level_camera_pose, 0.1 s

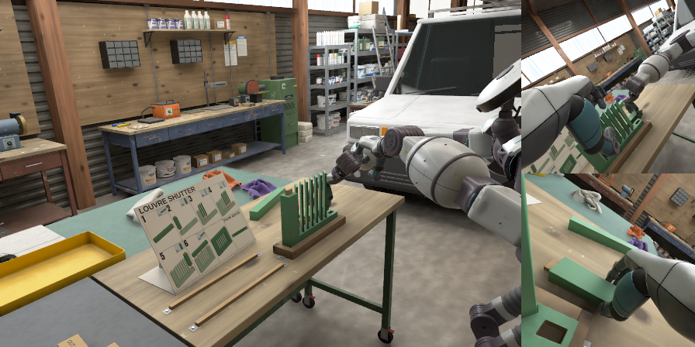R 229 669 1607, -6 100 1, -75 -5 66, 44, tips 21 27 153, 30 91 155, 6 92 154. L 324 383 1223, -16 87 47, 30 50 -81, 29, tips 24 -24 133, 24 -92 135, 9 -54 92. Base. Camera 708, -2 30 95, 100 6 0
R557667652494600501425495566044t500500500i500500500m500500500 L581596556484587547530550419029t500500500i500500500m500500500 B500500500

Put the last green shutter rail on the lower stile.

R557667652494600501425495566029t503527493i499479495m500494499
